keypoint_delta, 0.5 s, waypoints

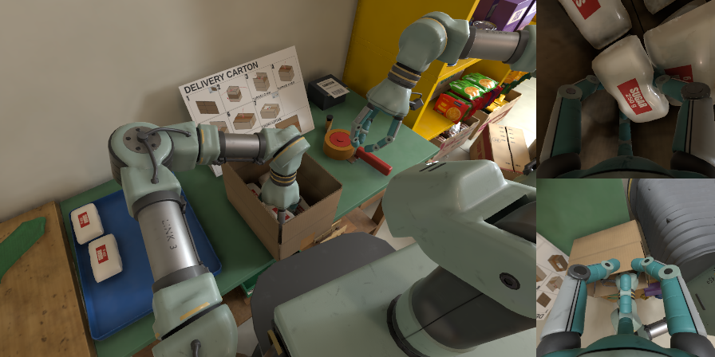R 215 475 490, -35 91 -24, -13 -30 -94, 20, tips 0 -18 146, 16 9 147, -15 9 147. L 8 655 382, -10 98 -18, 80 19 57, 58, tips 0 44 146, 27 -18 147, -29 -19 147. Base. Camera 733, -1 78 63, 100 2 0

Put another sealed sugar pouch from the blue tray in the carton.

R500500501501501499501501499t500500500i500500500m500500500 L501507498488498492511503509t500497501i498504499m502503500 B500500500
